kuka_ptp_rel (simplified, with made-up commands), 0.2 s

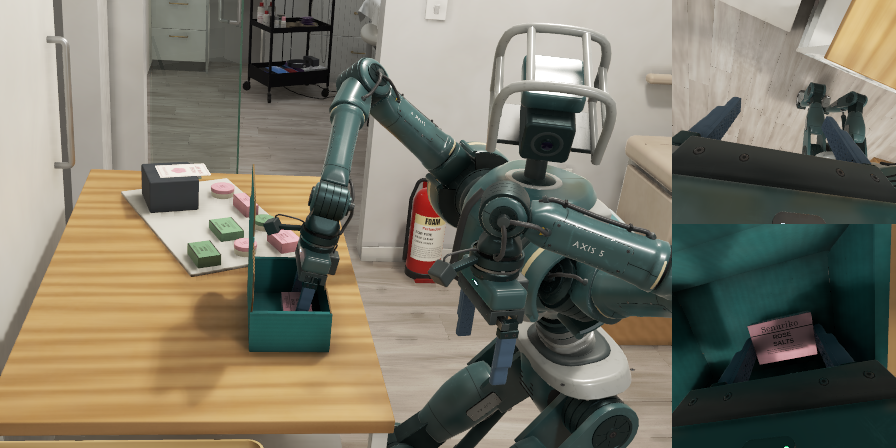R joints 132 8 -127 102 -62 57 83, 442 -20 879, 20 -3 -98, -13 -99 0, 74. L joints 23 116 4 117 125 -103 26, 281 394 1032, 0 0 -100, 0 -100 0, 110. Torso joints 252. Base. Camera 749 1290 1639, -25 -88 -40, -97 23 8

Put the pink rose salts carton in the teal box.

R: PTP_REL {A1 -0.04, A2 0.02, A3 -0.06, A4 0.14, A5 -0.09, A6 -0.10, A7 0.11}
R: GRIP(89.2)
L: PTP_REL {A1 0.07, A2 0.01, A3 -0.01, A4 0.03, A5 0.02, A6 -0.03, A7 0.02}
